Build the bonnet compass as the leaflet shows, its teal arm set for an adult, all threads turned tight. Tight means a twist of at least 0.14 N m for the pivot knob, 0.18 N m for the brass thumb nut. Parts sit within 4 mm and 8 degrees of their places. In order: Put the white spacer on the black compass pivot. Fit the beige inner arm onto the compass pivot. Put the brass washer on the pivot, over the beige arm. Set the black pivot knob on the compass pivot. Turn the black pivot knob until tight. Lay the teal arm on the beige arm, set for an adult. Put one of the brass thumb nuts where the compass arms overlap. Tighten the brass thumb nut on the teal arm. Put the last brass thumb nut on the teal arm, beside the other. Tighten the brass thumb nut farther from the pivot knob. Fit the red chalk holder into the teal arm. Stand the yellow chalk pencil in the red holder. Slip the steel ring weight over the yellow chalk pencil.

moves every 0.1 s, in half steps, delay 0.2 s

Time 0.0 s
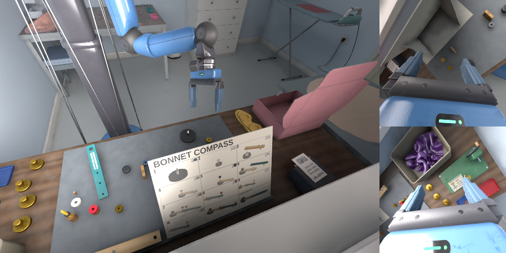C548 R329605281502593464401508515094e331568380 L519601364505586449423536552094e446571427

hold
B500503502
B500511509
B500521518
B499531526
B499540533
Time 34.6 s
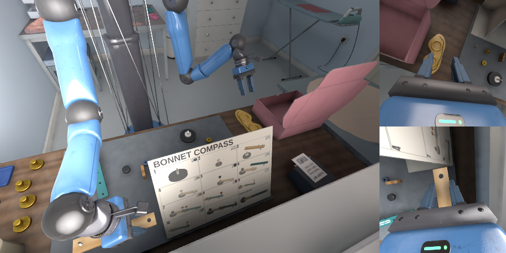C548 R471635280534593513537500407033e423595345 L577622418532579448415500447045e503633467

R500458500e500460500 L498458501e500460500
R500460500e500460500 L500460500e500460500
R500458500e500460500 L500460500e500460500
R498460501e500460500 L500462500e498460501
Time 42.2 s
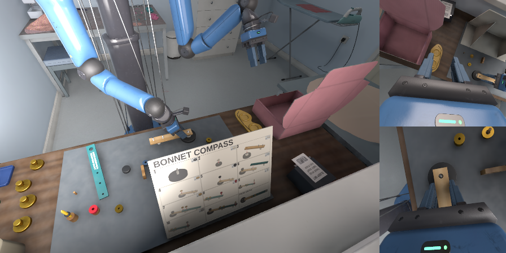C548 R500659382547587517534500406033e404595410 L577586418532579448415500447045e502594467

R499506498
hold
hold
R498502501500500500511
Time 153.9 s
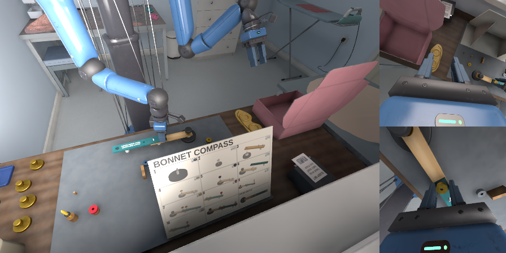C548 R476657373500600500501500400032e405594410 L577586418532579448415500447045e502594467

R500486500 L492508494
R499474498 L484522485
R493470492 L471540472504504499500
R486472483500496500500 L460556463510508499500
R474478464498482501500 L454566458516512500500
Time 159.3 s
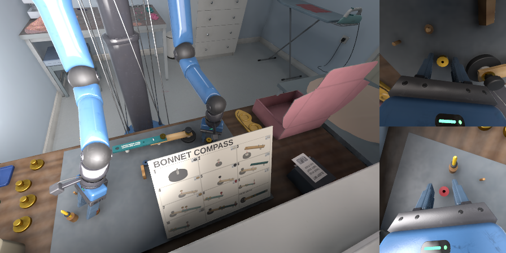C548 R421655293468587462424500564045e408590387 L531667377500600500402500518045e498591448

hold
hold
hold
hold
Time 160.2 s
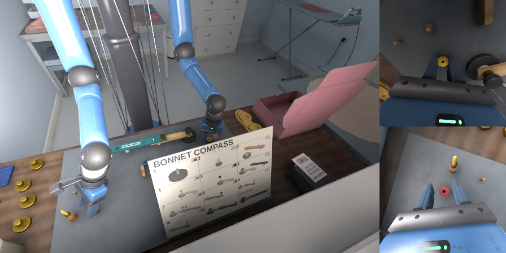C548 R421655293468587462424500564045e408590387 L531665377500600499402500518027e498591449

L431466451500510500500
L415470447500516500500
L402474463500518500500
L394478483498518501500
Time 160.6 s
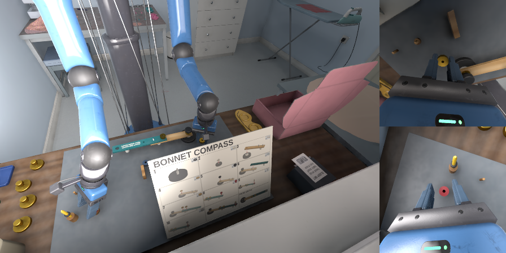C548 R421655293468587462424500564045e408590387 L519657369501600500403501524026e496591446

L390480504498518501500
R498498501 L392480516501520502500
L395484524501518502500
L399488526500516503500
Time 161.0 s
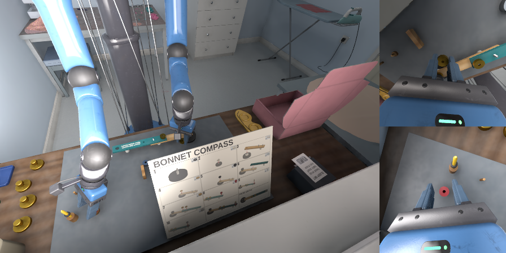C548 R421655293468587462424500564045e408590387 L496652366501600499407501537026e490591445

L413494524498512501500
L429498521500506500500
L454506513
L474510506
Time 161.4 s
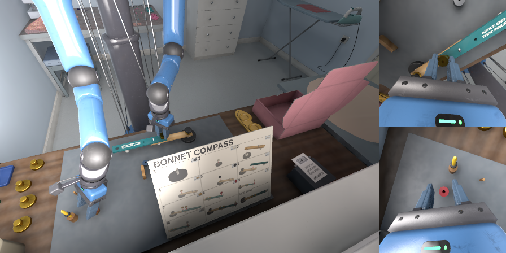C548 R421655293468587462424500564045e408590387 L475650371501600499412501547026e485593451

L490506503
hold
hold
hold
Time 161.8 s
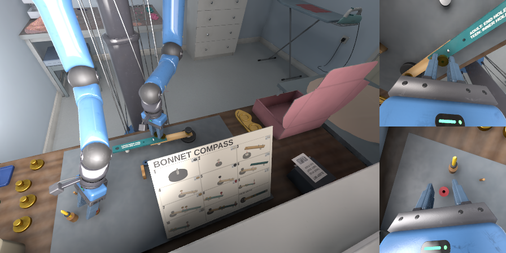C548 R421655293468587462424500564045e408590387 L470652372500600499412501547026e484593452

L500500500
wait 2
L489498493
L477500488501502502500
L477504488
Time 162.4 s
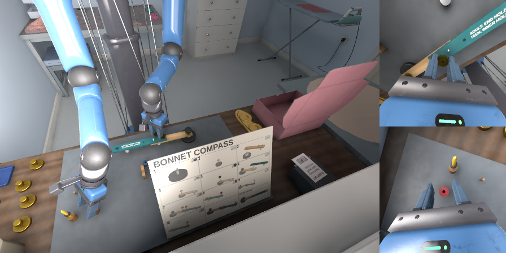C548 R421655293468587462424500564045e408590387 L469652372500600499412501547026e483593451

L482506492
L492504497
hold
hold
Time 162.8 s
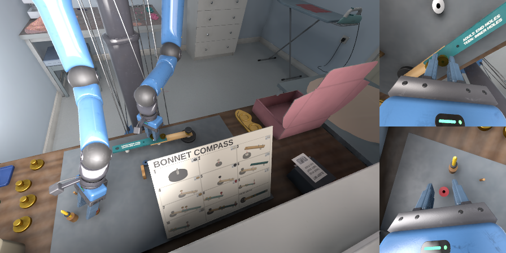C548 R421655293468587462424500564045e408590387 L465653370500600500412500548026e482592448

hold
hold
L500502500
L497504500
L497504500
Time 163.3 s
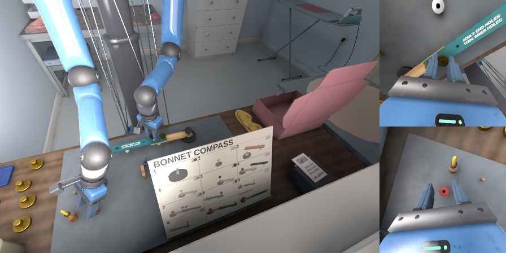C548 R421655293468587462424500564045e408590387 L465653370500600500412500548026e482592448

L500504500
L500508500
L500510500
L501514502
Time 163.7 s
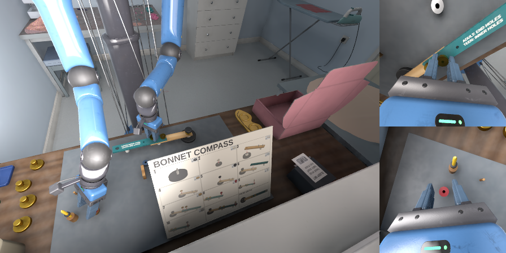C548 R421655293468587462424500564045e408590387 L465654370500600500412500548026e482592448

L500512500
hold
hold
L500502500500548500504
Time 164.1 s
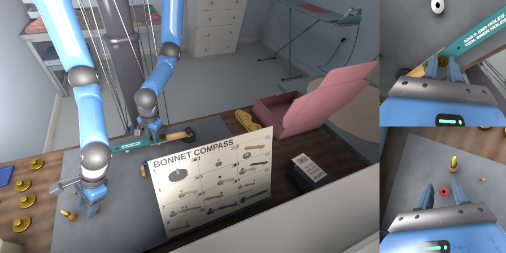C548 R421655293468587462424500564045e408590387 L465656370500600500412500548026e482592448

L500500500500598500500
L500500500500616500500
L502500499500616500500
L502500499500616500500
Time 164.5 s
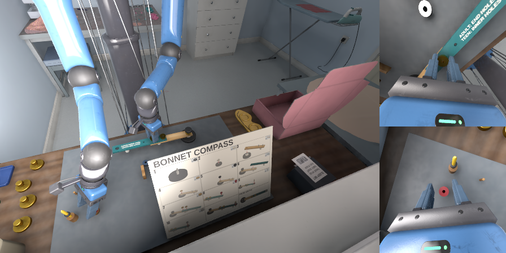C548 R421655293468587462424500564045e408590387 L465656370500600500435500576025e482592448

L502500499500616500500
L502500499500616500500
L500500497499616498500
L500502497499616498500
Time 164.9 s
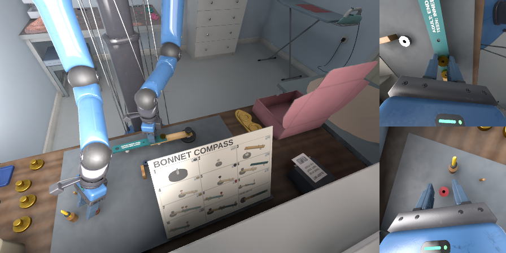C548 R421655293468587462424500564045e408590387 L465656370499600500518500598026e482592448

L500502497500616500500
L500502497500616500500
L500502497497616500500
L497502497497618500500
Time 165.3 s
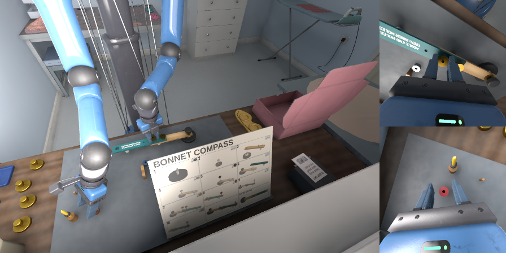C548 R421655293468587462424500564045e408590387 L465656370499600500588500548026e482592447

L497502497500618500500
L497502497500616500500
L497502497498616501500
L496502498498616501500
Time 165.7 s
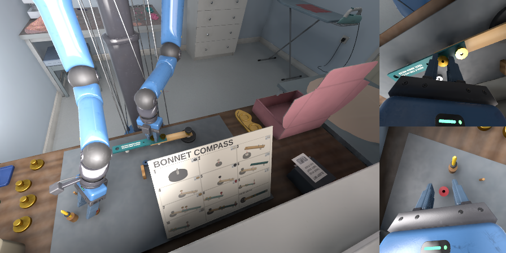C548 R421655293468587462424500564045e408590387 L465656370500600501593500462026e482591447

L497502500497616500500
L497502500498616501500
L497502500498616501500
L497502500498616501500
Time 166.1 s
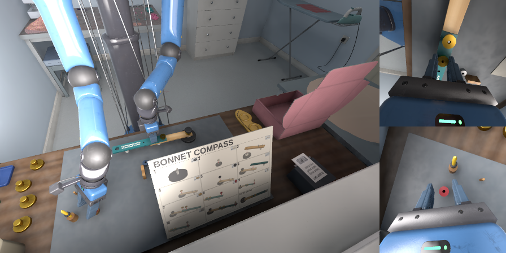C548 R421655293468587462424500564045e408590387 L465656370500600500530500405026e482592447

L497502500500618500500
L498502501500618500500
L498502501498616501500
L498502501498616501500
